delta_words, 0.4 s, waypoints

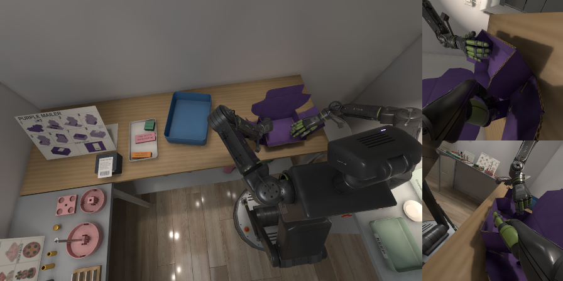R 521 1096 528, -12 96 -25, -98 -16 -13, 0, tips 56 104 75, 22 116 120, 4 122 122, -14 118 118, -37 118 91. L 275 1077 586, -10 76 64, -99 0 -16, 0, tips 16 -38 124, 23 -51 126, 6 -50 125, -10 -43 56, -22 -42 51. Base. Camera 1130, -3 91 41, 100 3 0

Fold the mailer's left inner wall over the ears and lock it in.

R left 4 down 16 away 12 tipaway 0 open 1i500502500m500501500r500500500l500502498 L left 1 down 4 tipnear 1t509474487i495518492m499506497r500501500l500500500 B500500499
